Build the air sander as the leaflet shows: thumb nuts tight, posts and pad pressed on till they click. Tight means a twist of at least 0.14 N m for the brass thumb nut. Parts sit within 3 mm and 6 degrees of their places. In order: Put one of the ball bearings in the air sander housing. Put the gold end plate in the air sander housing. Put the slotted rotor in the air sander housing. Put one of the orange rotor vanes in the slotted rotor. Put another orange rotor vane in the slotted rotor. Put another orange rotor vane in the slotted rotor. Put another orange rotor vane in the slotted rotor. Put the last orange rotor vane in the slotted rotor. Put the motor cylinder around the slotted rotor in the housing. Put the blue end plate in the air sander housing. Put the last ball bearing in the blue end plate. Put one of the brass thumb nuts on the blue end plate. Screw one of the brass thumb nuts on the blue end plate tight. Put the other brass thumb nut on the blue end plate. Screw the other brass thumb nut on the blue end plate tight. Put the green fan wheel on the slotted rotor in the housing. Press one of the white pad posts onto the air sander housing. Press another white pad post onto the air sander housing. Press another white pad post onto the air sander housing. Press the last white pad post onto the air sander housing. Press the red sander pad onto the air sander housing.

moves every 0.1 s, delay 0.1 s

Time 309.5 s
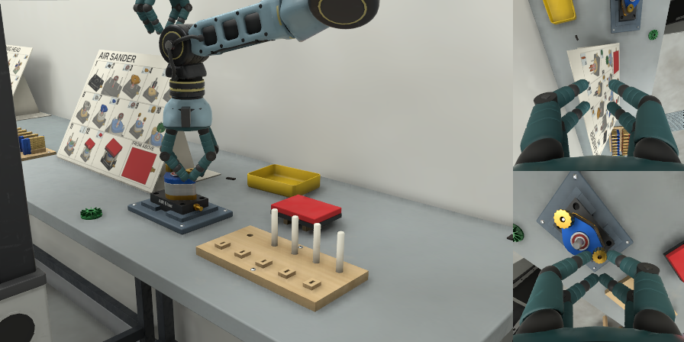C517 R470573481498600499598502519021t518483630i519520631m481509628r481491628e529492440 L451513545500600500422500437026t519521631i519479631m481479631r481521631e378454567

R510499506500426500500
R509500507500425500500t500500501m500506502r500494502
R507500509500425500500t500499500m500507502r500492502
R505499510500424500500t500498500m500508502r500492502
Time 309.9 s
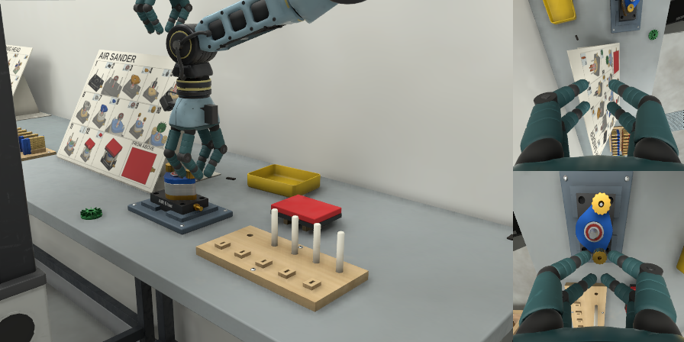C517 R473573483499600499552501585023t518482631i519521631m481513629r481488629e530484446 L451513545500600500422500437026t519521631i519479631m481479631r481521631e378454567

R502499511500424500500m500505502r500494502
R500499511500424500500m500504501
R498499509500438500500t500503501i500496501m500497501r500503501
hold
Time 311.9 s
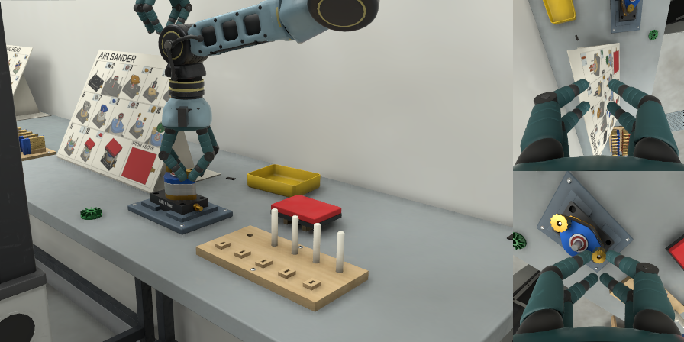C517 R469573481498600500600502495016t519484631i519517631m481510629r481490630e528496437 L451513545500600500422500437026t519521631i519479631m481479631r481521631e378454567

Rt500505498i500489496m500496498r500504498
Rt500504499i500491497m500496499
R500500498500498500500t500501500i500497499m500499500r500501500
R501499498500492500500t500498500i500502500m500504501r500496501
R504499498500473500500t500496500i500504500m500506501r500493501
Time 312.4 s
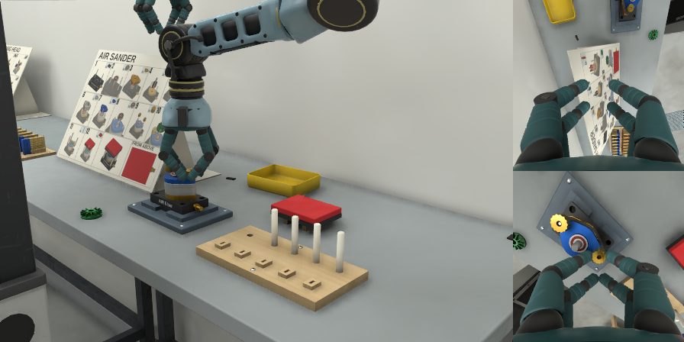C517 R469573481498600500600502496016t519485631i519517631m481508629r481492629e528496437 L451513545500600500422500437026t519521631i519479631m481479631r481521631e378454567

R508499500500451500500t500496500i500504500m500506501r500493501
R511499502500435500500
R511500505500427500500i500501500m500505501r500495501
R510500507500425500500m500505501r500495501
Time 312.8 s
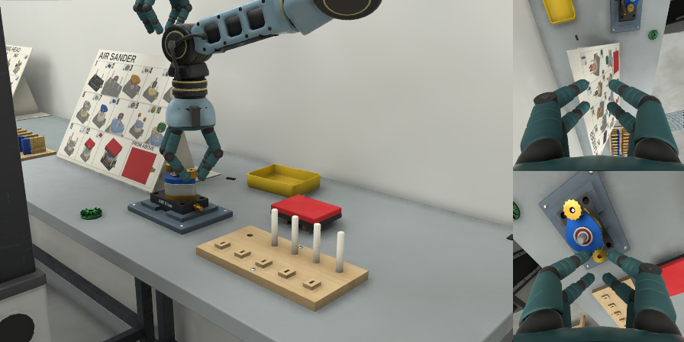C517 R471573481499600499588502547024t519481631i519521631m481514630r481486630e530489442 L451513545500600500422500437026t519521631i519479631m481479631r481521631e378454567

R508500508500424500500i500499500
R506499509500425500500m500503501r500497501
R503499510500425500500r500498501
R500499511500425500500m500502500
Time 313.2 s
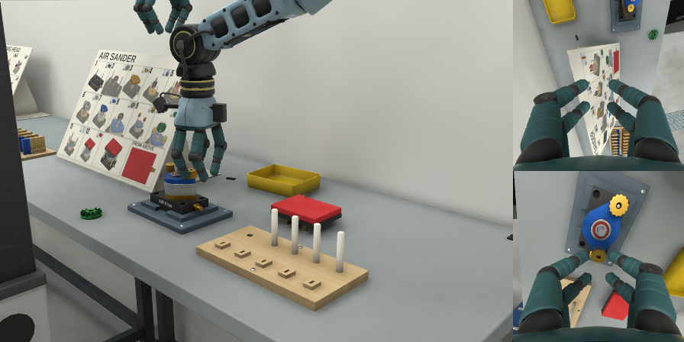C517 R474573484500600499523501597024t519480631i519520631m481519631r481481631e530481449 L451513545500600500422500437026t519521631i519479631m481479631r481521631e378454567

R499499510500429500500t500505500i500495500m500496500r500504500
R498499507500450500500t500503500i500495499m500495499r500505499
R499499502500478500500t500504500i500496500m500496500r500504500
R501500496500516500500t500504499i500493498m500494498r500506498
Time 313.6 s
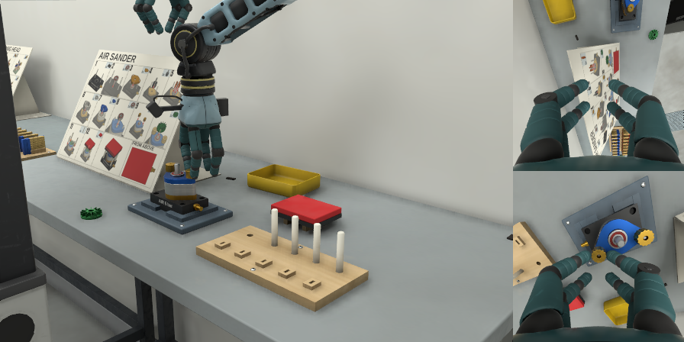C517 R474573488501600499453501588018t519483631i519517631m481516631r481484631e528475455 L451513545500600500422500437026t519521631i519479631m481479631r481521631e378454567

R502500491500546500500t500508497i500487495m500488496r500512495
R501500488500565500500t500512495i500481492m500483493r500518492
R499500486500573500500t500511495i500483492m500487494r500513494
R497500486500575500500t500511496i500483493m500492497r500508497
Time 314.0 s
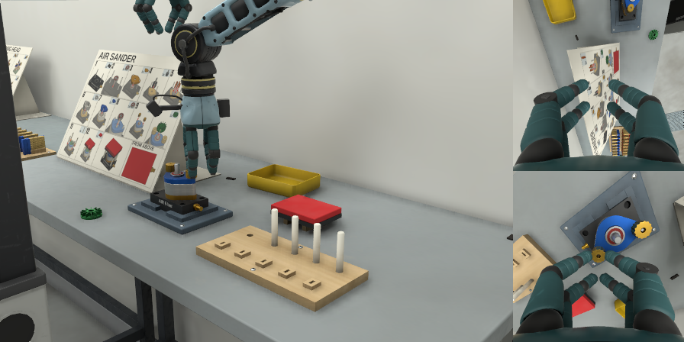C517 R474573486500600498499502600014t518485630i519515631m481506628r481494627e530480449 L451513545500600500422500437026t519521631i519479631m481479631r481521631e377454567

R494499488500575500500t500509497i500485494m500495498r500505498
R492499489500576500500i500486495r500504499
R490499491500576500500t500508497i500487495m500497498
R488500493500576500500t500507498i500488496m500498499r500502499
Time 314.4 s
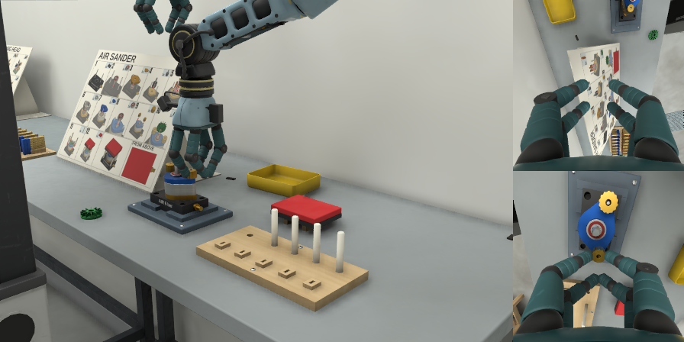C517 R472573482499600499574502567014t518485630i519516631m481506628r481494628e530489442 L451513545500600500422500437026t519521631i519479631m481479631r481521631e377454567

R488500496500571500500t500505499i500492498m500499500r500501500
R491500498500550500500t500502499i500497499m500499500
R496500499501521500500t500499500i500501500m500501500r500499500
R502500499501484500500t500497500i500503500m500502500r500497500
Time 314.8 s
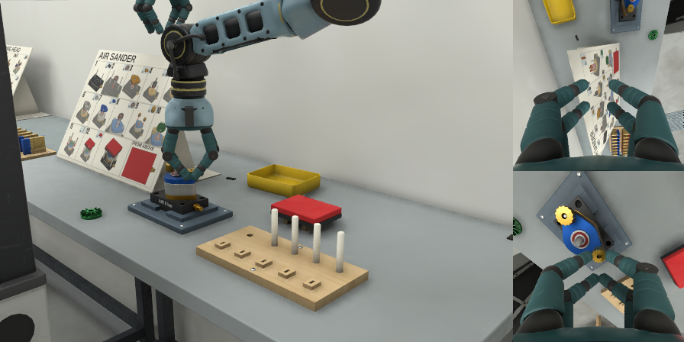C517 R469573481498600499600502502016t518485631i519517631m481507628r481493628e528495438 L451513545500600500422500437026t519521631i519479631m481479631r481521631e378454567

R507500500501454500500t500496500i500503500m500503500r500496500
R510499502500435500500m500503500
R511499504500427500500t500499500
R510499507500425500500m500505501r500495501
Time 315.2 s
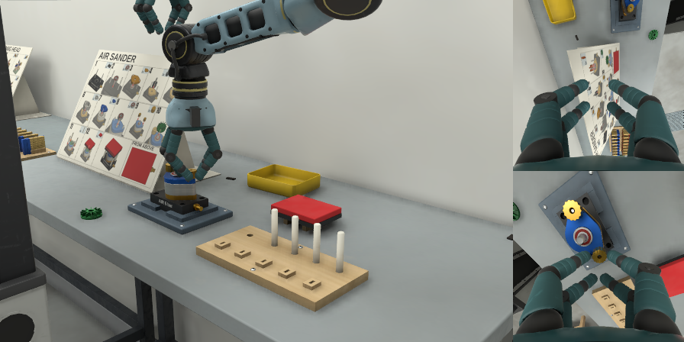C517 R471573481499600499588502547023t518481631i519520631m481510628r481490628e530489441 L451513545500600500422500437026t519521631i519479631m481479631r481521631e378454567

R508500508500425500500t500499500m500507502r500493502
R506500510500425500500m500507502r500492502
R503499510500425500500m500506502r500494502
R500499511500424500500
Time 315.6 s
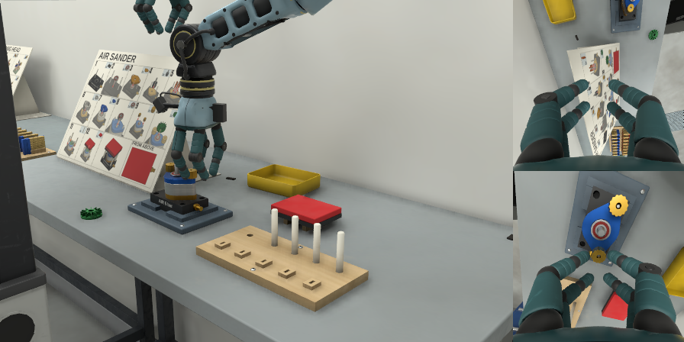C517 R474573484499600499523501597024t518480631i519520631m481517630r481483630e530481449 L451513545500600500422500437026t519521631i519479631m481479631r481521631e378454567

R499499510500428500500t500504500i500495500m500498501r500502501
R498500507500450500500
R499499502500479499500t500504500
R501500496500516500500i500495498m500496498r500504498
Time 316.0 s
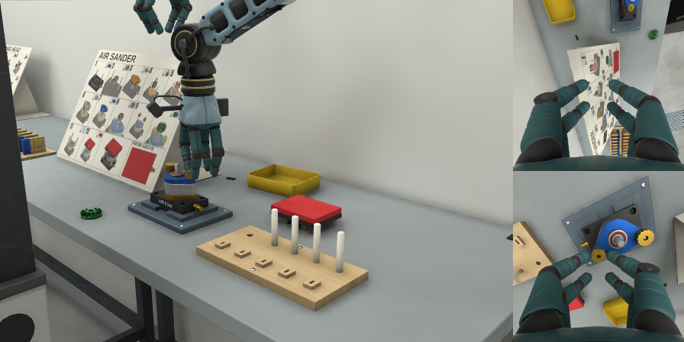C517 R474573488500600499453501588018t518483631i519517631m481516631r481483631e528475455 L451513545500600500422500437026t519521631i519479631m481479631r481521631e378454567

R502499491500546500500t500506498i500488496m500489496r500510496
R501500487500565500500t500510496i500482492m500483493r500517493
R499500486500573500500t501511495i500482492m500485493r500515494
R496500486500575500500t501512495i500480492m500489495r500511495
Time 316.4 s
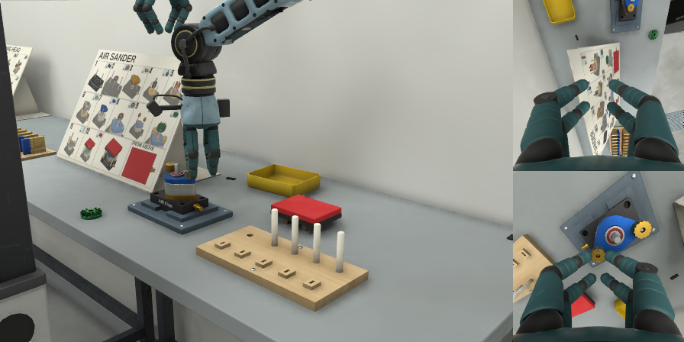C517 R474573486500600498498502600015t518484630i519515631m481506627r481494627e530480450 L451513545500600500422500437026t519521631i519479631m481479631r481521631e377454567

R494499487500576500500t501511496i500482493m500492497r500507497
R491499489500576500500t500510496i500483493m500493497
R489499491500576500500t500510497r500506498
R488499494500576500500t500509497i500485494m500495498r500505498
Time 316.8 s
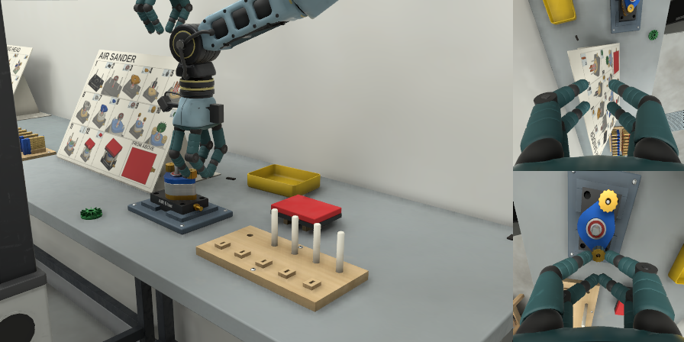C517 R473573482499600498574502567014t518485630i519515631m481506628r481494627e530488442 L451513545500600500422500437026t519521631i519479631m481479631r481521631e377454567

R488499496500572500500t500508497m500496498r500504498
R490500498501552500500t500507498i500487496m500497499r500503499
R494500499501529500500t500506498i500489496m500499500r500501500
Rt500505498i500490496m500499500r500500501
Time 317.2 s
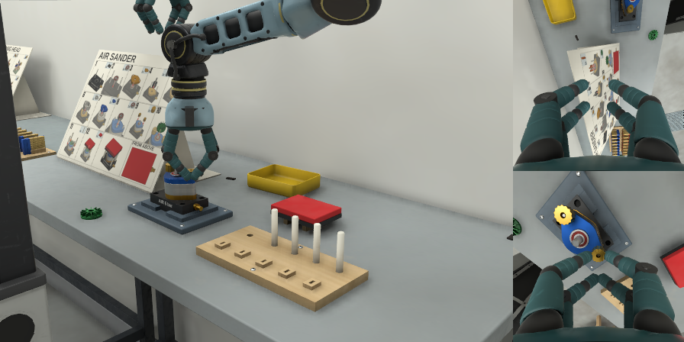C517 R469573481498600499600502501015t518485630i519516631m481506628r481493628e528495437 L451513545500600500422500437026t519521631i519479631m481479631r481521631e378454567

Rt500504499i500492497m500501500r500499501
Rt500502499i500494498m500503501r500497501
hold
R500500499500499500500t500501499i500497499m500501500r500499500
R500500499500497500500t500501500i500499500m500498500r500501500
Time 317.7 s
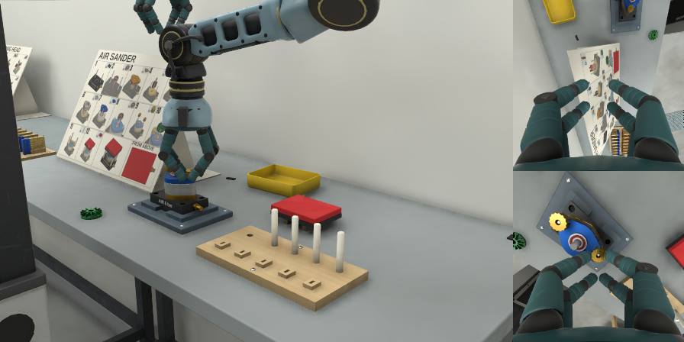C517 R469573481498600500600502496016t518484630i519516631m481509629r481490629e528496437 L451513545500600500422500437026t519521631i519479631m481479631r481521631e378454567

R502500499500483500500t500498500i500502500m500500499r500499500
R506500500500461500500t500496500i500504500m500503500r500497500
R509500501500442500500
R510500503500430500500t500499500m500505501r500496500
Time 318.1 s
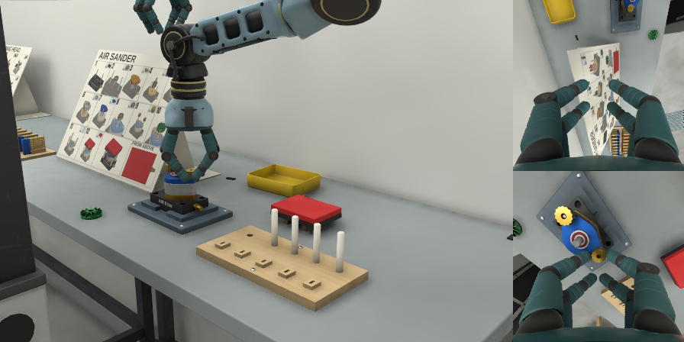C517 R470573481498600500596502529023t518480630i519519631m481510629r481489629e530492439 L451513545500600500422500437026t519521631i519479631m481479631r481521631e378454567

R510499505500426500500m500507501r500494501
R509499507500425500500t500500501m500507502r500493502
R507499508500425500500m500507502
R505500510500425500500r500496501
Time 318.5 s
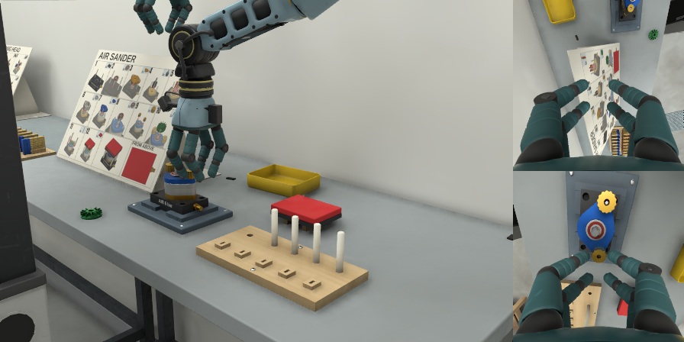C517 R473573484499600499543501590024t518480631i519520631m481517630r481482631e530484446 L451513545500600500422500437026t519521631i519479631m481479631r481521631e378454567

R502500511500424500500t501500500
R500499511500424499500
R498499509500438499500t500503499i500497499m500497499r500503499
Rt500507498i500490497m500491497r500509497
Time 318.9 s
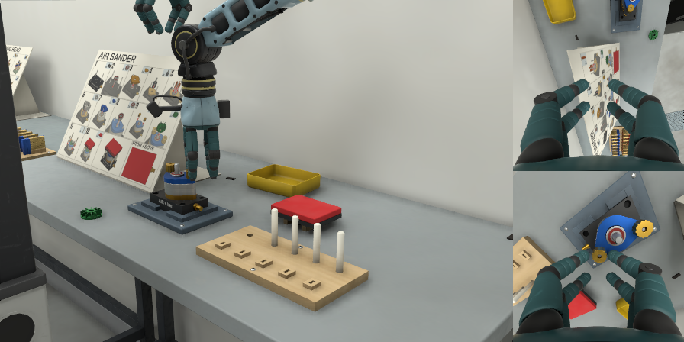C517 R474573487501600499462501593023t519481631i519520631m481519631r481481631e528476454 L451513545500600500422500437026t519521631i519479631m481479631r481521631e378454567

R500499499500498500500t500502499i500497499m500497499r500503499
R501499493500533500500t500505498i500491497m500492497r500508497
R502499489500557500500t500509497i500485494m500488495r500512495
R500500486500570500500t500511496i500482493m500485494r500515494
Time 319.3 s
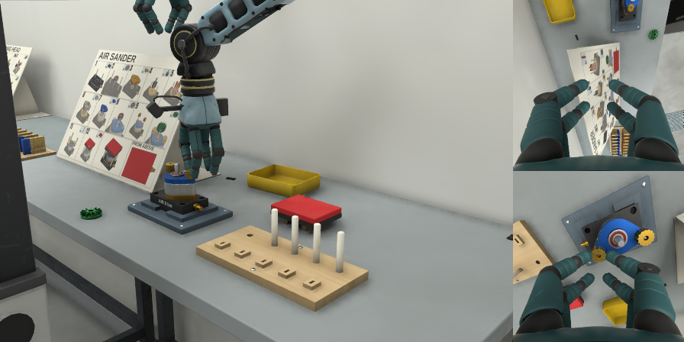C517 R474573487501600498478502598015t518485630i519516630m481510628r481490628e529478453 L451513545500600500422500437026t519521631i519479631m481479631r481521631e378454567

R498500486500574500500t500511496i500482493m500488495
R496500487500575500500i500482493m500492497
R494500488500576500500
R491500490501576500500
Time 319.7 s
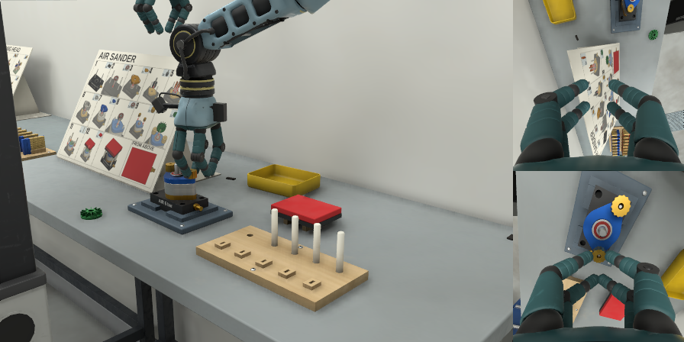C517 R473573483499600498558502581014t518486630i519516630m481506627r481494627e530485445 L451513545500600500422500437026t519521631i519479631m481479631r481521631e377454567

R490500492501576500500
R489500494500575500500
R490500496500562500500t500505499i500491497m500496499r500504499
R494500498500537500500t500501500i500501500m500501500r500501500
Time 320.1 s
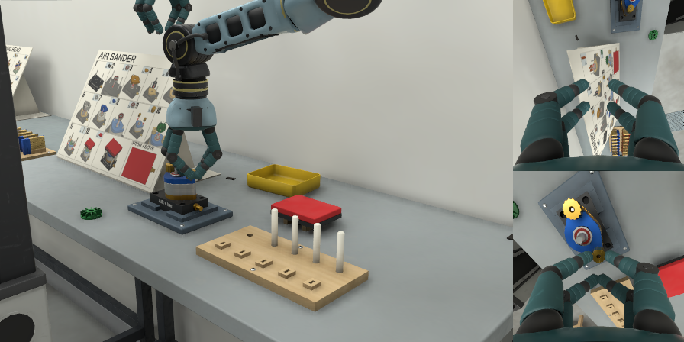C517 R470573481498600499599502512014t518485630i519516630m481506627r481494627e529494438 L451513545500600500422500437026t519521631i519479631m481479631r481521631e378454567

R499500499500502500500t500498500i500502500m500502500r500498500
R505500499500468500500t500497500i500503500m500503500r500497500
R509500501501443500500
R511500503500430500500
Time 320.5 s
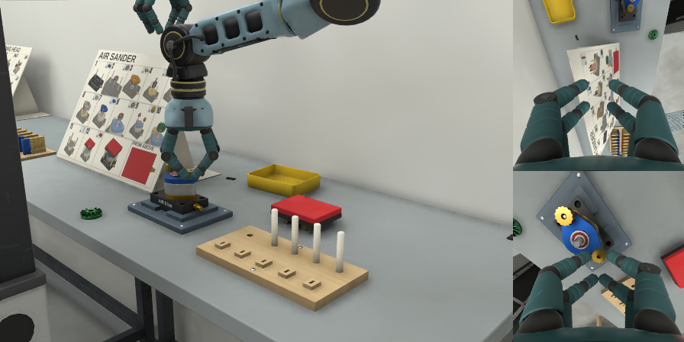C517 R470573481498600499596502528020t518482630i519519631m481508627r481491627e529492439 L451513545500600500422500437026t519521631i519479631m481479631r481521631e378454567

R510499505500426500500t500501500
R509499507500425500500t500499500m500506502r500495502
R507499509500425500500m500508503r500492503
R504499510500424500500t500498501m500509503r500492503
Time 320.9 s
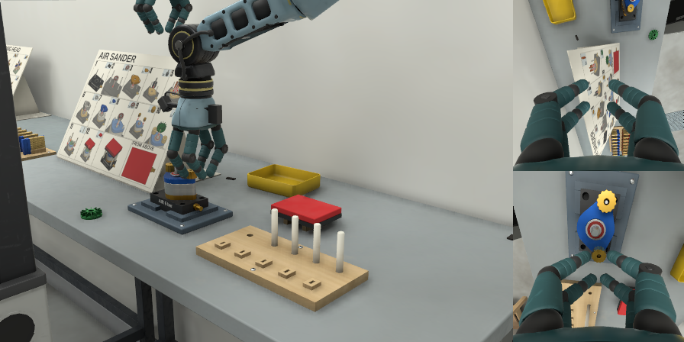C517 R473573484499600499543501590021t518482630i519519631m481513629r481487629e530484446 L451513545500600500422500437026t519521631i519479631m481479631r481521631e378454567

R502499511500424500500i500501501m500507502r500494502
R500500511500424500500r500496501
R498500509500438500500t500504500i500496500m500498501r500502501
Rt500502500i500497499m500497500r500502500
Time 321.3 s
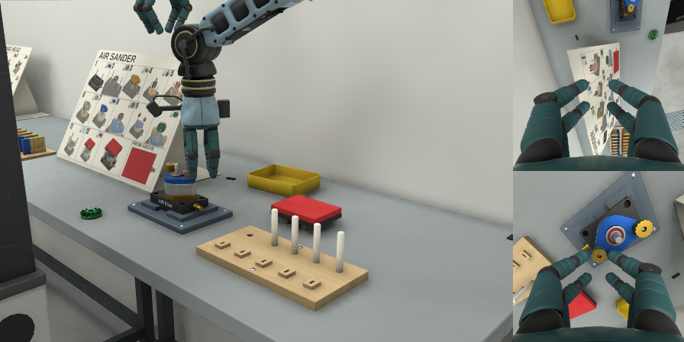C517 R474573487500600499462501593022t518481631i519520631m481519631r481482631e528476454 L451513545500600500422500437026t519521631i519479631m481479631r481521631e378454567

R500499499500498500500t500506498i500490497m500490497r500509497
R502499493500533500500t500502499i500497499m500498499r500502499
R502499489500557500500t500506498i500491497m500492497r500508497
R501500486500570500500t500510496i500484494m500488495r500512495
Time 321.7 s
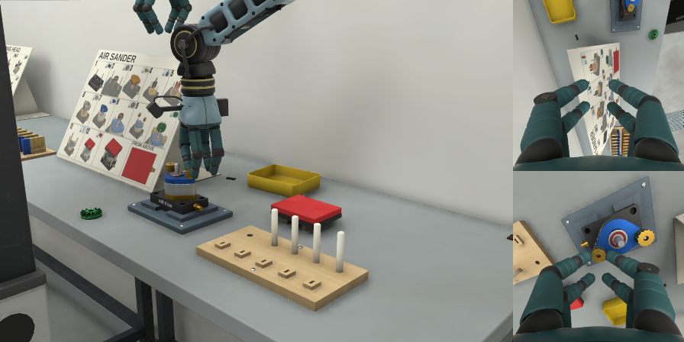C517 R474573487500600499478501598016t518484630i519517631m481513629r481487629e529477453 L451513545500600500422500437026t519521631i519479631m481479631r481521631e377454567

R498500486500574500500t500511496i500481492m500485494r500515494
R496500487500575500500t500511496i500481492
R493499488500576500500
R491499490500576500500i500481492
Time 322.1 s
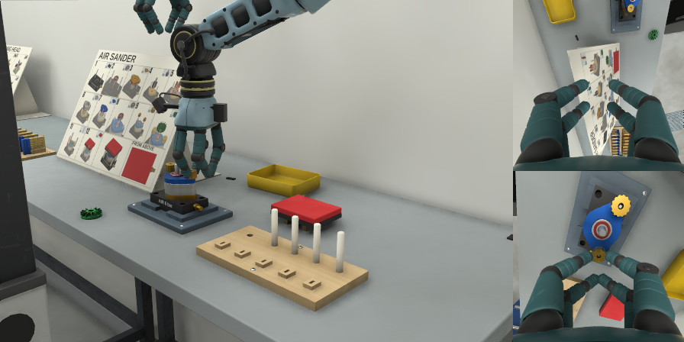C517 R473573483499600498558502581014t518485630i519516630m481506627r481494627e530485445 L451513545500600500422500437026t519521631i519479631m481479631r481521631e377454567

R489499492500576500500
R488500494500576500500
R490499496500563500500t500510496i500483493m500494497r500506497
R493500498500540500500t500509497r500506498
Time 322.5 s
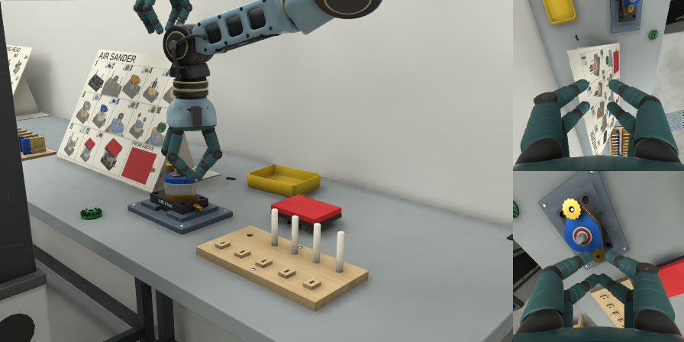C517 R470573481498600499599502512014t518485630i519516630m481506627r481494627e529494438 L451513545500600500422500437026t519521631i519479631m481479631r481521631e377454567

Ri500484494m500495498r500505498
hold
R500499499501501500500i500485494
Rt501508497m500496498r500504498
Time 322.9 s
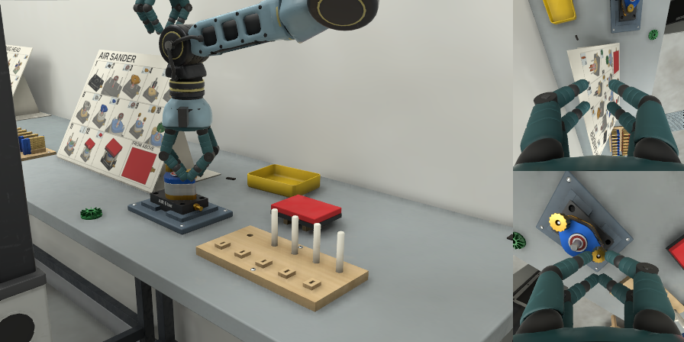C517 R469573481498600499600502496014t518485630i519516631m481506628r481494627e528496437 L451513545500600500422500437026t519521631i519479631m481479631r481521631e378454567

Ri500486494
Rt500506498i500490496m500497499r500503499
R500500499500498500500t500502500i500497499m500499500r500501500
R501500499500493500500t499499500i500501500m500501500r500499500
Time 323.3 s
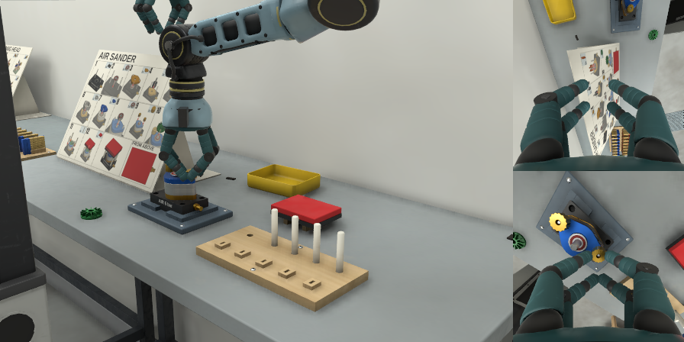C517 R469573481498600500600502496015t518485631i519516631m481507628r481493628e528495437 L451513545500600500422500437026t519521631i519479631m481479631r481521631e378454567

R504500499500473500500t500497500i500503500m500503500r500497500
R508500500500451500500t500497500i500503500m500503500r500497500
R510500501500434500500r500497500
R510500504500427500500i500501500m500505501r500495501
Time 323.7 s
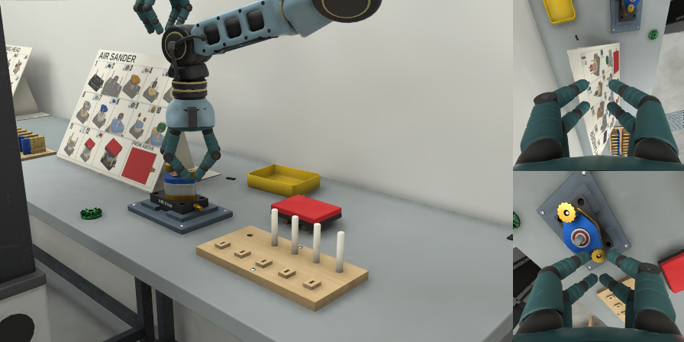C517 R471573481498600499592502538021t518482631i519519631m481509628r481490628e530491440 L451513545500600500422500437026t519521631i519479631m481479631r481521631e378454567

R509499506500426500500t500499500m500508502r500493502
R508499508500425500500i500501500m500508502r500492502
R506499510500425500500t500499500m500507502r500493502
R503499511500424500500
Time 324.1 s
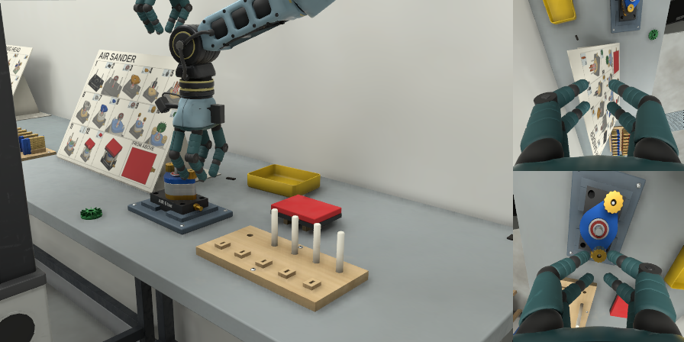C517 R474573484500600499533502594023t518481631i519520631m481517630r481483630e530482447 L451513545500600500422500437026t519521631i519479631m481479631r481521631e378454567

R500499511500424500500m500503501r500497501
R499500510500429500500t500504500i500496500m500497501r500503501
R498500506500450500500
R500500502500479500500t500504500i500496500
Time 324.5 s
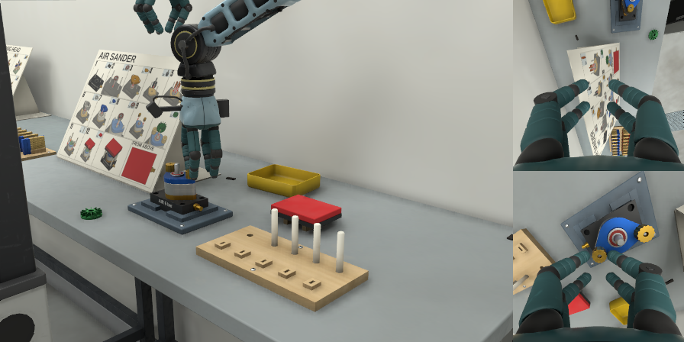C517 R474573488501600499456501590019t518483631i519518631m481517631r481483631e528476455 L451513545500600500422500437026t519521631i519479631m481479631r481521631e378454567

R501499496500516500500t500500499i500497499m500497499r500502499
R502499491500546500500t500504498i500491496m500492496r500508496
R501499487500565500500t500508496i500484493m500485493r500514493
R499500486500573500500t500510496i500482493m500485493r500515493
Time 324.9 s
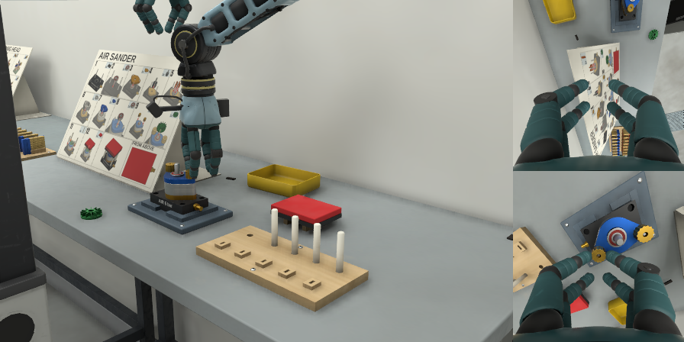C517 R474573486500600498488502599015t518485630i519516630m481510628r481490628e529478452 L451513545500600500422500437026t519521631i519479631m481479631r481521631e378454567

R497500486500575500500t500511496i500482493m500488495r500512495
R494500487500575500500m500492497r500508497
R492500489500576500500
R490500491500576500500
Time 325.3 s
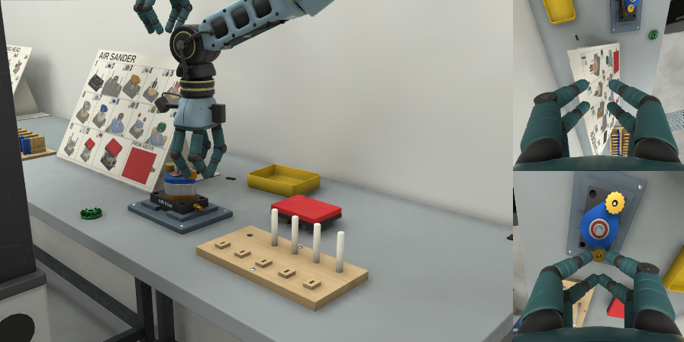C517 R473573482499600498566502575014t518485629i519516630m481506627r481494627e530486444 L451513545500600500422500437026t519521631i519479631m481479631r481521631e377454567

R489500493500576500500
R489500495500571500500t500508497i500487495m500494497r500506497
R492500497500550500500t500503499i500496499m500498499r500502499
R496500498500522500500t500499500i500501500m500501500r500499500
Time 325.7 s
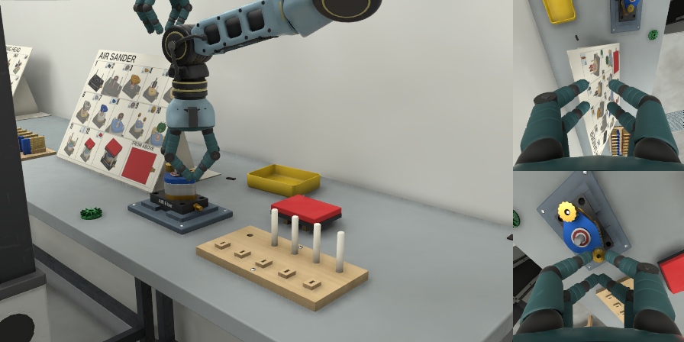C517 R469573481498600499600502506015t518485630i519516630m481506627r481494627e529495438 L451513545500600500422500437026t519521631i519479631m481479631r481521631e378454567

R502500499500489500500t500497500i500503500m500503500r500497500
R506500500501464500500
R508500501501449500500
R509499502500443500500i500499500
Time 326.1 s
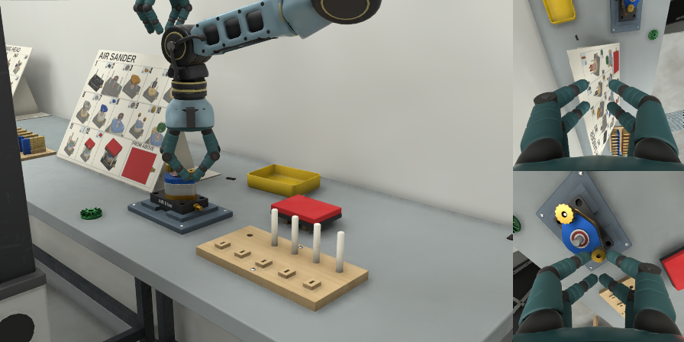C517 R471573481498600499595502530020t518482630i519519630m481508627r481491627e530492439 L451513545500600500422500437026t519521631i519479631m481479631r481521631e378454567

R508499503500441500500i500501500m500507502r500493502
R507499505500441500500t500499501m500509503r500492503
R506499506500440500500t501498501i500502501m500509503r500491503
R505499507500444500500t501502501i500497500m500502502r500498502
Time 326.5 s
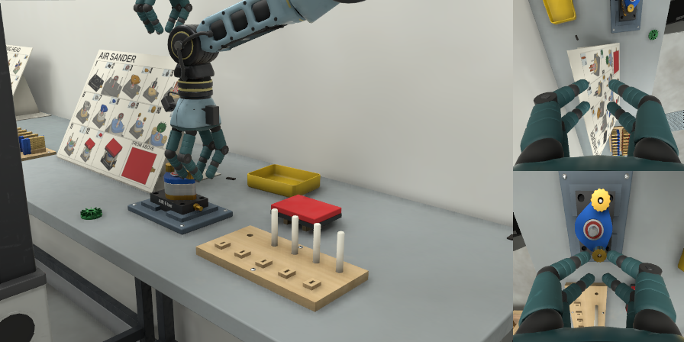C517 R473573483499600499557502582022t518481630i519519631m481516630r481484630e531485445 L451513545500600500422500437026t519521631i519479631m481479631r481521631e378454567

R503500504500461500500t500504501i500496501
R501500501500484500500t500502500i500498500m500501501r500500501
R499500497500514500500t500502499i500495499m500496499r500504499
R497499493500537500500t500505497i500488495m500489496r500510496
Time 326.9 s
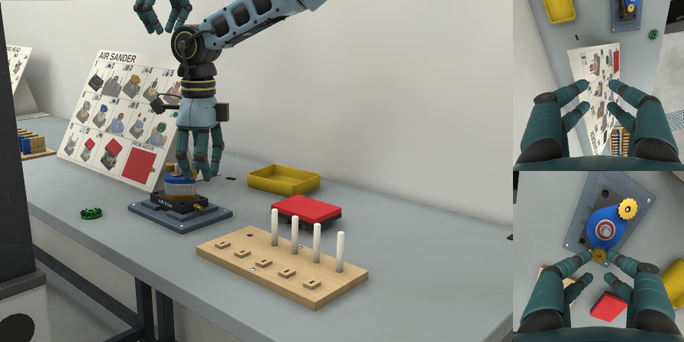C517 R474573484499600498531502595018t518483631i519518631m481516631r481484631e530482447 L451513545500600500422500437026t519521631i519479631m481479631r481521631e378454567

R495499491500551500500t500508497i500486494m500486494r500513495
R493499491500557500500t500509497i500485494m500488495r500512495
R492500492500559500500t500509496i500484493m500491496r500509496
R491500494500560500500t500509496i500483493
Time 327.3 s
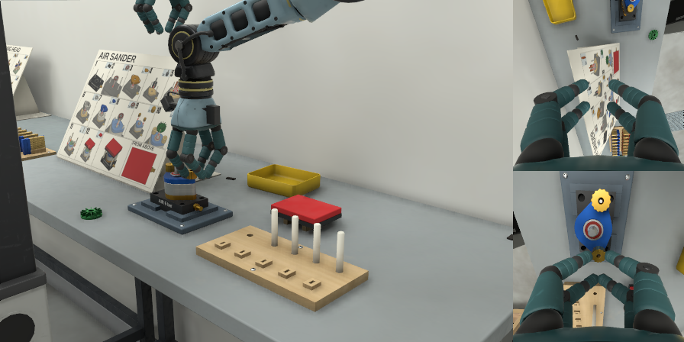C517 R472573482499600499579502561015t518485630i519516630m481506627r481493627e530488442 L451513545500600500422500437026t519521631i519479631m481479631r481521631e377454567

R491500495500560500500t500511496i500481492m500491496r500509496
R491499497500556500500
R493499498500541500500
hold
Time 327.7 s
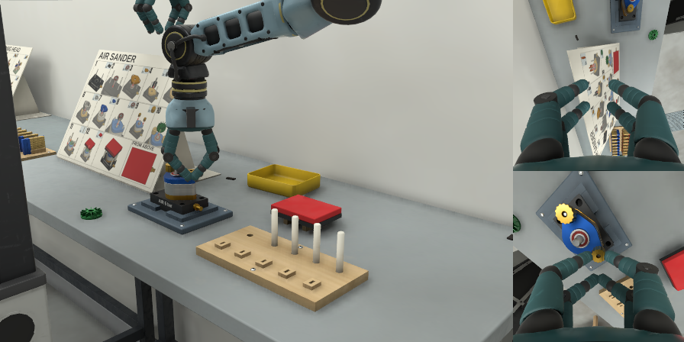C517 R469573481498600499600502503014t518485630i519515630m481505627r481494627e529495438 L451513545500600500422500437026t519521631i519479631m481479631r481521631e378454567

hold
Rt500510497i500485495m500494498r500506498
Rt500506498i500491497m500499500r500501500
Rt500504499i500493498m500501501r500499501
R500500499501499500500t500502499i500496498
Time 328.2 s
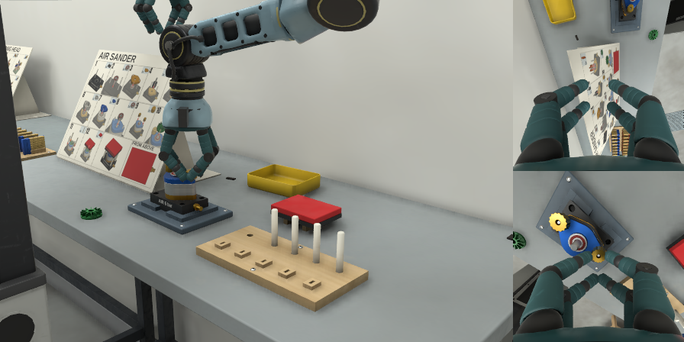C517 R469573481498600499600502496015t518485630i519516631m481506628r481493628e528496437 L451513545500600500422500437026t519521631i519479631m481479631r481521631e378454567

R501500499501497500500t500501500i500499500m500499500r500501500
R503500499500483500500t500498500i500501500m500501499r500499499
R506500499500461500500t500496500i500503500m500503499r500497499
R509500501500441499500i500504499m500504499r500496499
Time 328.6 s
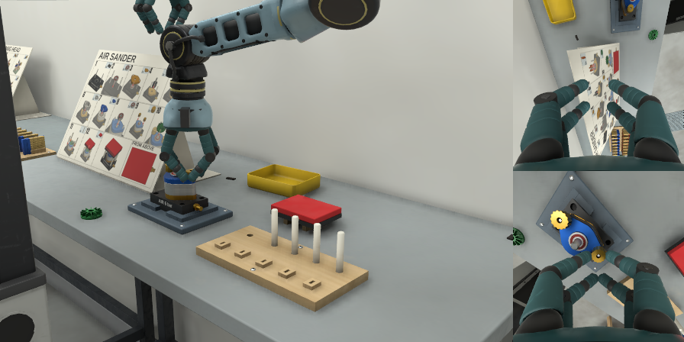C517 R470573481498600500599502512019t518482631i519518631m481508628r481491628e529494438 L451513545500600500422500437026t519521631i519479631m481479631r481521631e378454567

R511500503500429500500m500503500r500497500
R511500505500424500500i500501500m500505501r500496501
R509499507500423500500i500501500m500507502r500493502
R507499509500423500500t500499501i500501501m500508503r500492503
